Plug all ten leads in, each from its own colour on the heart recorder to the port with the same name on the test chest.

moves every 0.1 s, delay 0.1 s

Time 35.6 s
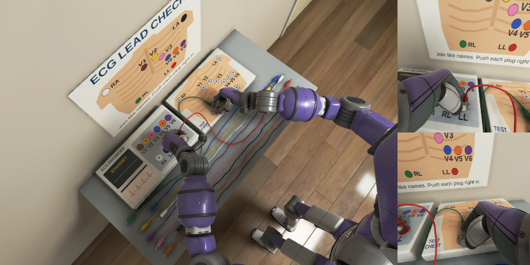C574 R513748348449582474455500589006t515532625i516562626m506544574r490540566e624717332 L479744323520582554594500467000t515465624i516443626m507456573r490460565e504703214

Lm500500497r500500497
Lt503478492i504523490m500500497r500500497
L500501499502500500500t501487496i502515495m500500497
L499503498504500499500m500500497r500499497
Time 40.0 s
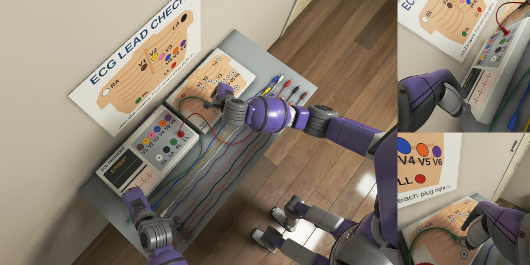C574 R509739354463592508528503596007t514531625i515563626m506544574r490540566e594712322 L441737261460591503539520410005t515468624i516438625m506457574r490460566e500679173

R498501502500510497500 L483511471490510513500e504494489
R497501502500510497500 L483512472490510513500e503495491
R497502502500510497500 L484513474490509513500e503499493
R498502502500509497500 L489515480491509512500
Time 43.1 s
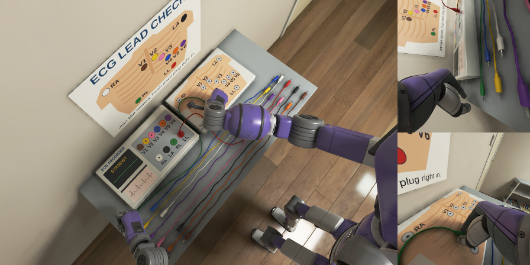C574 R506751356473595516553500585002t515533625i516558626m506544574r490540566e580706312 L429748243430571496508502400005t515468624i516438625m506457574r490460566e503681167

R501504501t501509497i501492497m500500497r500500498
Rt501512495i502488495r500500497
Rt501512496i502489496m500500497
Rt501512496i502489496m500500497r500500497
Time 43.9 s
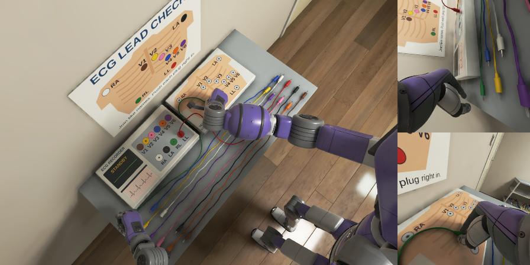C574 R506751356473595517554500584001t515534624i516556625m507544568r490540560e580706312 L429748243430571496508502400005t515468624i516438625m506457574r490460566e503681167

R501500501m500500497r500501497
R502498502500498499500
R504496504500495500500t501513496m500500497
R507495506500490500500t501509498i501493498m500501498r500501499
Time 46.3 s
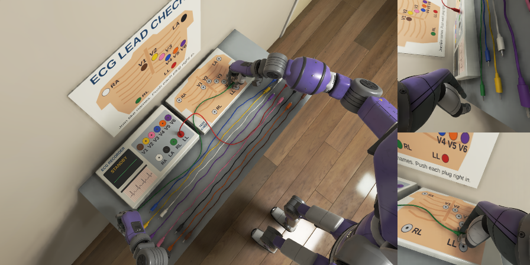C574 R530751376477595479431500572000t515535624i516557625m507545564r489543557e628706341 L429748243430571496508502400005t515468624i516438625m506457574r490460566e503681167

R500502499500499500500m500500502
Rr501499502
Rt501506498i501494498m500500502 L500500500
Rt501507497i501492497m500500501
Rt500504499i500496499
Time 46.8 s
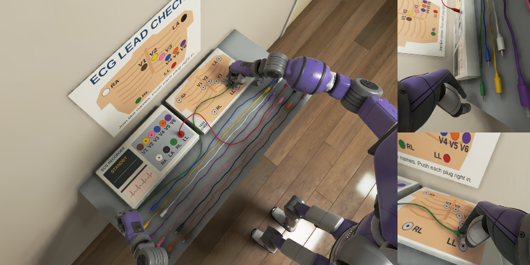C574 R530751376478595479430499571001t515535625i516557626m507544566r490542558e628705341 L429748243430571496508502400005t515468624i516438625m506457574r490460566e503681167

Rt500500501i500501500m500500499r499500499
Rt500499500
Rt500498500i500502500
Rt500497500i500502500
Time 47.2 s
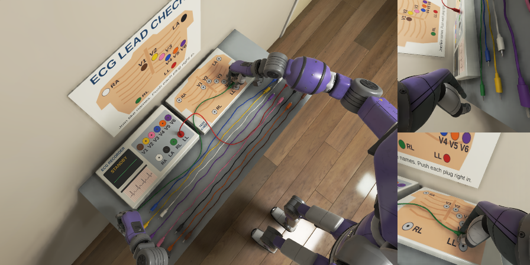C574 R530751376478595479430499571002t515535625i516558626m507545566r490542558e628706341 L429748243430571496508502400005t515468624i516438625m506457574r490460566e503681167

Rt500496500i500503500
Rt500495500i500503500
Rt500494501
Rt499494501
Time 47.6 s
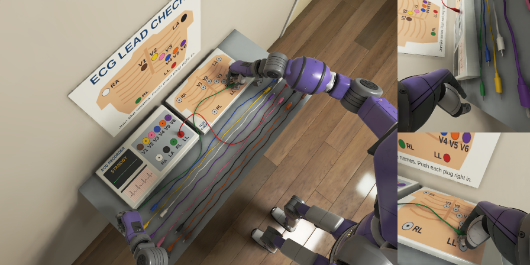C574 R530751376478595479430499571005t515533624i516561626m507544565r489542558e628706341 L429748243430571496508502400005t515468624i516438625m506457574r490460566e503681167

Ri499502500
Ri499501500
R500501500t500495501
R500499500500500499500t499495501i500499500
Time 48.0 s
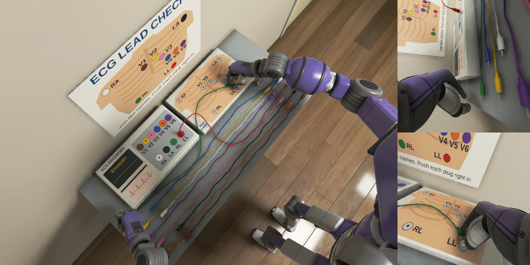C574 R530751376478595479430499571008t515531624i516563626m507544565r489542558e628706341 L429748243430571496508502400005t515468624i516438625m506457574r490460566e503681167

R500496500502500497500
R499491499506500495500
R498486498509501492500t500504500i500501500m500499503r501499503
R498486498511501490500i500500499m500499505r501499505
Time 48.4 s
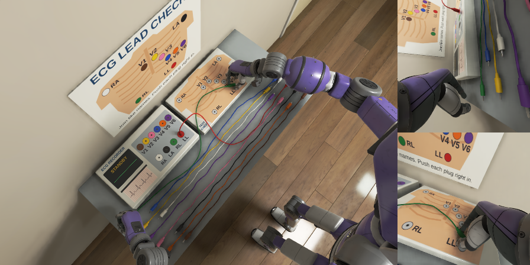C574 R530749376482597483430500571012t514526625i516562626m507544565r489542558e627705342 L429748243430571496508502400005t515468624i516438625m506457574r490460566e503681167

R498490498512500489500t501505499m499500504r500499506
R498493498513501488500t500503499m499501504r500499505
R497495497513501488500m500501503
R498496497513501488500m500500502r500500502
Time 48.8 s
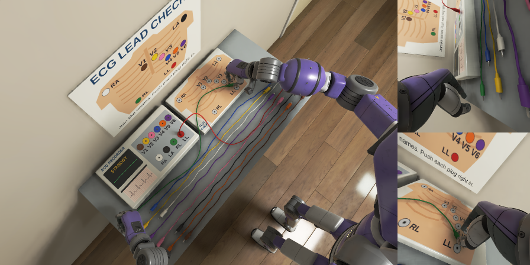C574 R530745375498600501431498572007t515531624i516562625m506544570r490540564e622702342 L429748243430571496508502400005t515468624i516438625m506457574r490460566e503681167

R498496497513500488500m500500502e483493499
R497497497513500488500e482493499
R497498498513501488500m500500502
R498498498513501487500
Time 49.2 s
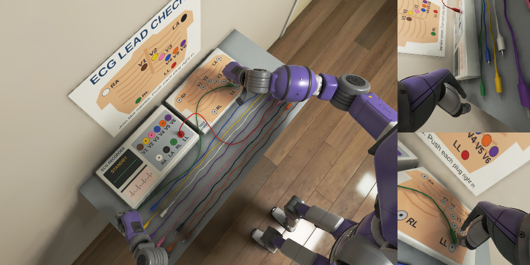C574 R529743375516597520431496572006t515532624i516562625m506544573r490540566e614700342 L429748243430571496508502400005t515468624i516438625m506457574r490460566e503680167

R498497498513500488500
R498498497513500488500
R498498498514501488500
R498498498513501488500
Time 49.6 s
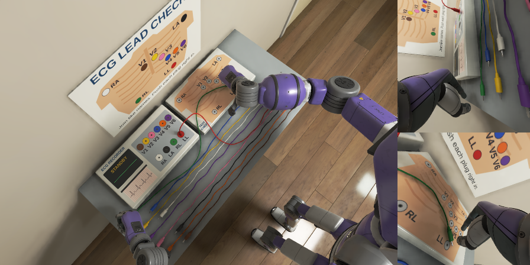C574 R529742375533586538430495572006t515532624i516562625m506544574r490540566e606699339 L429748243430571496508502400005t515468624i516438625m506457574r490460566e503681167

R498499497513501488500
R498499498513501488500
R498501498512500489500
R499501498510500491500
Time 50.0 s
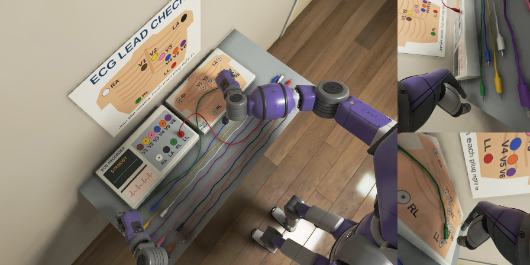C574 R529740375548569554430493571006t515532624i516562625m506544574r490540566e598699335 L429748243430571496508502400005t515468624i516438625m506457574r490460566e503681167

R499502499507500493500
R499501500504500496500
R500501500502500499500
hold
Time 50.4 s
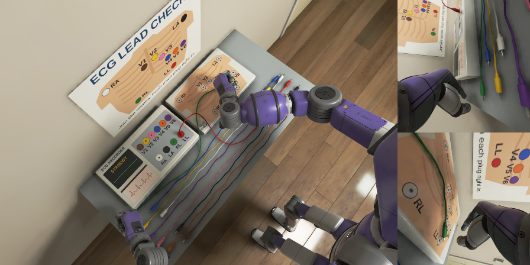C574 R529740374555557561430492571006t515532624i516562625m506544574r490540566e593699332 L429748243430571496508502400005t515468624i516438625m506457574r490460566e503681167

R500500500
hold
hold
hold
R500503501499504501500
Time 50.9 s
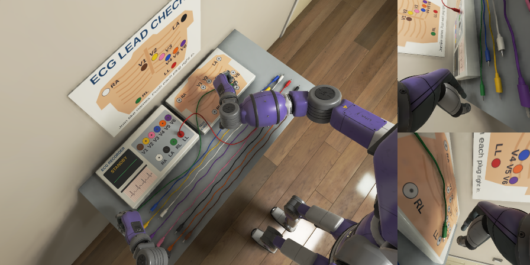C574 R529740374555557561430492571006t515532624i516562625m506544574r490540566e593699332 L429748243430571496508502400005t515468624i516438625m506457574r490460566e503681167

R499507502498508502500
R498511503497511503500
R498513503496514505500
R499514503496514505500
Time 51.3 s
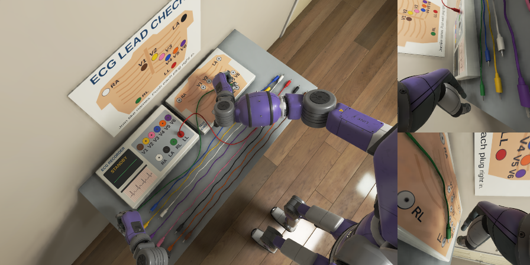C574 R529744375560561551440492580006t515532624i516562625m506544574r490540566e589699328 L429748243430571496508502400005t515468624i516438625m506457574r490460566e503681167

R499513503497511504500
R499512502499507502500
R499511500500504501500
R500509500
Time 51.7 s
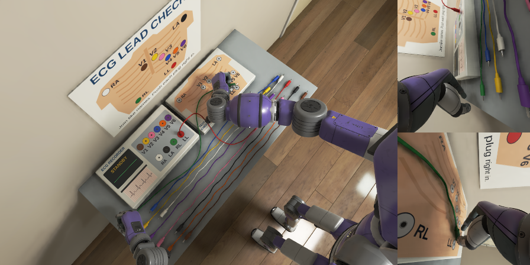C574 R528750376564566540453492588006t515532624i516562625m506544574r490540566e581699321 L429748243430571496508502400005t515468624i516438625m506457574r490460566e503681167

R500505500
R500502500
hold
R500501500t501500500
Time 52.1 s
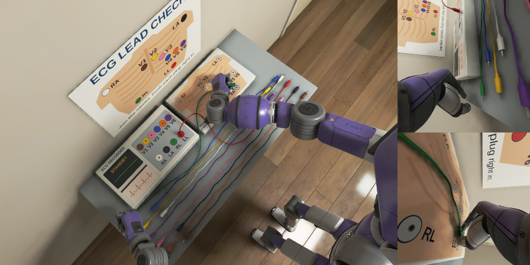C574 R528752375564566539454492588006t514532624i516562625m506544574r490540566e579699318 L429748243430571496508502400005t515468624i516438625m506457574r490460566e503681167

hold
Rt502502500i500499500
Rt502504500i500497500
hold
Rt501504500i500497500
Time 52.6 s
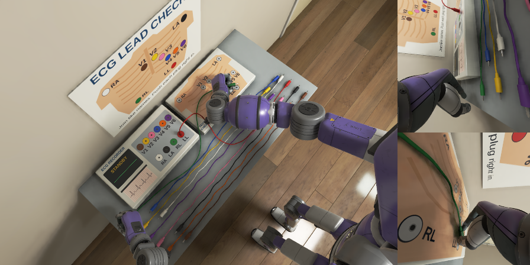C574 R528752375564566539454492588005t514533624i516561625m506544574r490540566e579699318 L429748243430571496508502400005t515468624i516438625m506457574r490460566e503681167

Rt502500500i499500500
Rt502505499i500497499
Rt502509497i501493497m500500497r500500497
Rt503512496i502490496
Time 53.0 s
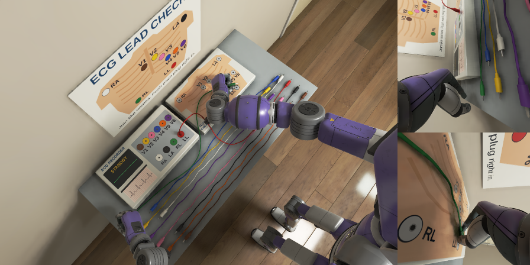C574 R528752375564566539454492588003t514534624i516560625m506544574r490540566e579699318 L429748243430571496508502400005t515468624i516438625m506457574r490460566e503681167

Ri501492497m500500497r500500497
Rt502507498i501495499m500500497r500500497
Rt501503499i500499500m500500497
Ri500498500m500500497r500500497
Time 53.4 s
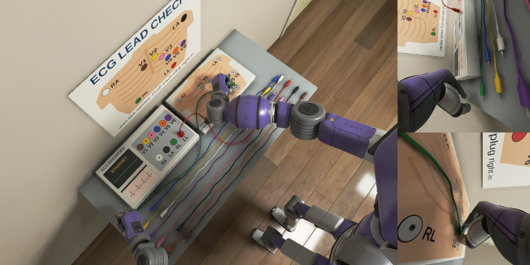C574 R528752375564566539454492588000t514536624i516558624m506544571r490540562e579699318 L429748243430571496508502400005t515468624i516438625m506457574r490460566e503681167

Rm500500497r500501498
Rt502505499i501495499
Rt502509497i501491497m500500498r500501499
R500499500t502510497m500500497r500501498
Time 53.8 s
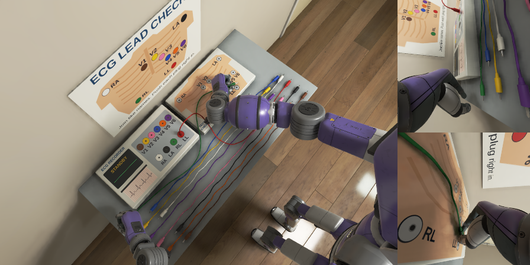C574 R528752375564566539454492588001t514535624i516559625m507544567r490541559e579699318 L429748243430571496508502400005t515468624i516438625m506457574r490460566e503681167

R500498500t502511497i501491497
R500496500m500501497r500501498
R500492500t502510497r500501498
R500489500
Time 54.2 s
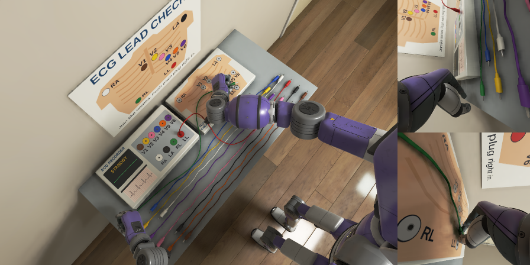C574 R528751375564566539454492588000t514536624i516558625m507545564r490542557e580699319 L429748243430571496508502400005t515468624i516438625m506457574r490460566e503681167

R500492500
hold
hold
R500497500499500502500
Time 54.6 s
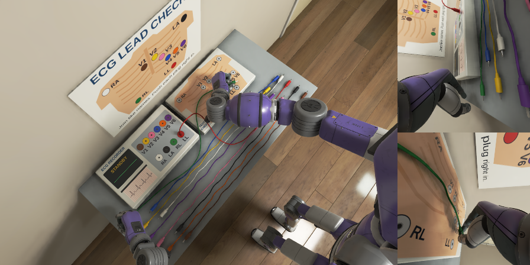C574 R528748375564566539454492588001t514536624i516558625m507545563r490543556e581698321 L429748243430571496508502400005t515468624i516438625m506457574r490460566e503681167

R500492499498500504500
R500487498496500508500e514495517
R498484495494499511500e518495520
R497482493492499514500t502511496i502490496
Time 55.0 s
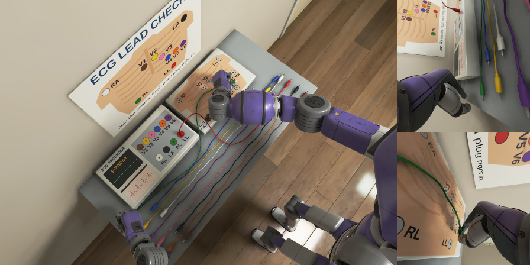C574 R528745375559572537454492589001t514536624i516558625m507545563r490543556e584697325 L429748243430571496508502400005t515468624i516438625m506457574r490460566e503680167

R497484491491499515500t502514495i502487495
R496483490491499516500t503516494i503485494
R496484490491500516500t503518493i503483493
R496484491491500516500t503521492i504481492
